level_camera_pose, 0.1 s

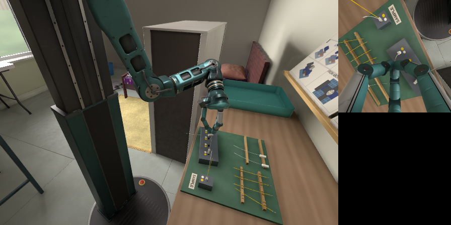R 180 401 482, -1 95 -30, -20 29 94, 0, tips 0 -8 152, 5 3 151, -5 3 151. Base. Camera 572, 1 55 83, 100 -2 0
R545600370499595470480529594000t500500500i500500500m500500500 B500500500

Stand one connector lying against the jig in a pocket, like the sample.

R547602372495593464477534591000t500507496i493495496m507495496
